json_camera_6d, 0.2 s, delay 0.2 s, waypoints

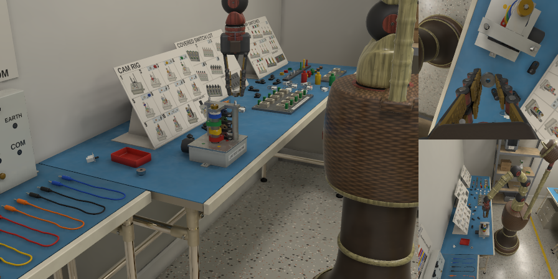R 86 -165 1613, 3 94 35, -100 1 6, 26. Base. Camera 615, -2 -93 -35
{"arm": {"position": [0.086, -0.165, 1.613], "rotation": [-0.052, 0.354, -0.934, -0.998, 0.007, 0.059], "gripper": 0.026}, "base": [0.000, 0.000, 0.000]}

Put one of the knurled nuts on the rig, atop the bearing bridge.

{"arm": {"position": [0.007, -0.169, 1.564], "rotation": [0.503, 0.291, -0.814, -0.864, 0.206, -0.460], "gripper": 0.017}, "base": [0.000, 0.001, 0.000]}
